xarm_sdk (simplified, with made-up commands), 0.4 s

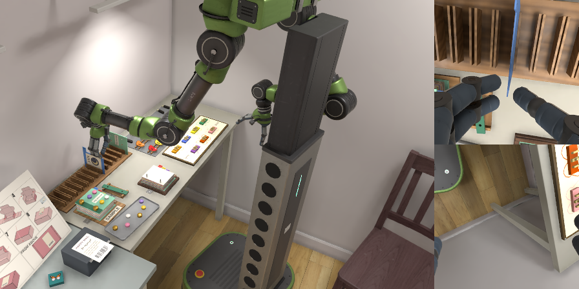R 191 -220 129, 41 0 -91, 91 0 41, 126, tips 0 -75 146, 12 74 147, -12 74 147. L 558 347 120, -3 11 -99, 23 -97 -11, 12, tips 0 15 145, 12 -14 147, -12 -14 147. Base. Camera -586 1140 1179, 47 -66 -59, -78 -62 8
right.set_servo_cartesian([190.7, -220.4, 129.3, 156.0, 0.1, 90.0])
right.set_gripper_position(850)
right.move_thumb(0.0, -74.9, 145.6)
right.move_index(11.5, 73.7, 146.7)
right.move_middle(-11.5, 73.7, 146.7)
left.set_servo_cartesian([558.1, 347.2, 119.9, -173.5, 0.3, 13.3])
left.set_gripper_position(81)
left.move_thumb(0.0, 15.2, 145.3)
left.move_index(11.5, -14.0, 146.7)
left.move_middle(-11.5, -13.9, 147.0)
base.move(0.0, 0.0, 0.0)

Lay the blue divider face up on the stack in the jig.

right.set_servo_cartesian([190.3, -220.9, 129.3, 156.0, 0.1, 90.0])
right.move_index(11.5, 73.6, 146.8)
right.move_middle(-11.5, 73.6, 146.8)
left.set_servo_cartesian([561.8, 350.0, 115.3, -174.0, 0.0, 13.3])
left.set_gripper_position(79)
left.move_thumb(0.0, 15.3, 145.3)
left.move_index(11.5, -14.2, 146.7)
left.move_middle(-11.5, -14.0, 147.0)
